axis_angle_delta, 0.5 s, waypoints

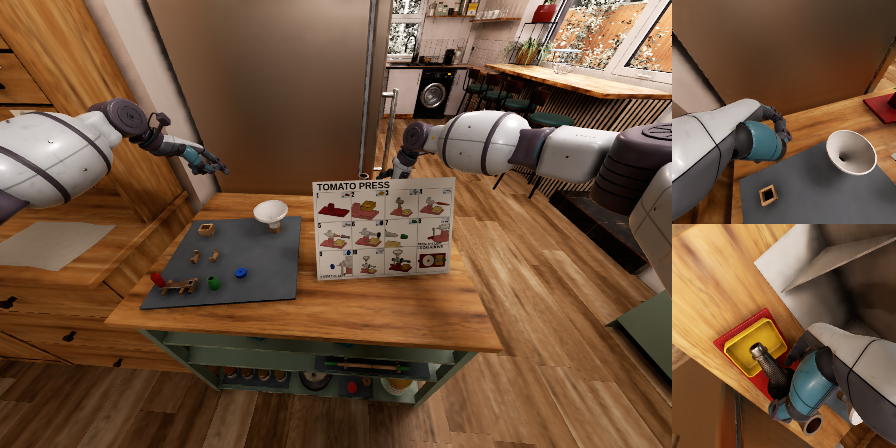R 920 -304 124, 72 32 -61, -68 19 -71, 44, tips 21 13 153, 22 102 154, 8 54 93. L 917 282 219, -20 -33 -92, -97 18 15, 0, tips 45 -95 117, 41 -136 150, 7 -50 80. Base. Head -10 41. Camera 215 -14 592, 75 -13 -65, -17 -99 0

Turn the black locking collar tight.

right position: 0.5 -0.1 3.2; rotation: -0.46 0.87 -0.18 0.1; gripper: 4.5; thumb: 0.0 0.0 0.1; index: -0.1 0.0 0.0; middle: 0.0 0.0 0.0
left position: 0.0 0.0 0.0; thumb: 0.0 0.0 0.1; index: 0.0 0.1 0.0; middle: 0.0 0.0 0.0
base: 0.0 0.0 0.0
